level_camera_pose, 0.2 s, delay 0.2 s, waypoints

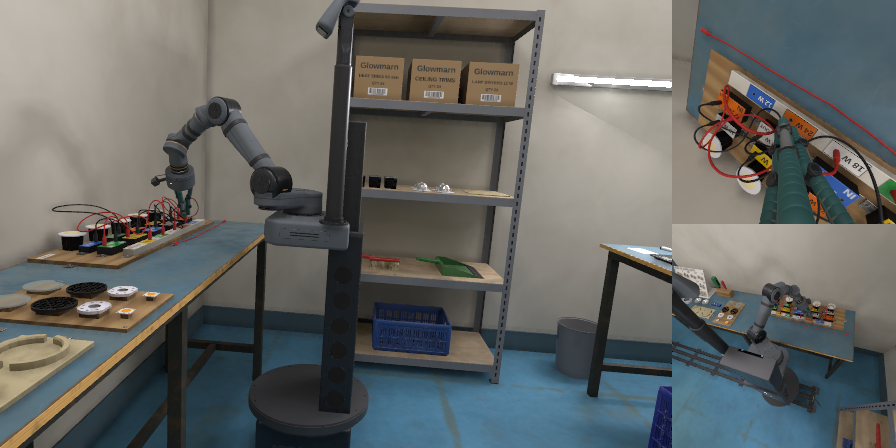R -568 277 1792, -5 86 50, 91 25 -34, 10. Base. Camera 1124, 1 16 99, 100 -6 0
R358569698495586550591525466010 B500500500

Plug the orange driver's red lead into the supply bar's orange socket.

R357571697495586550591525466000 B500501500
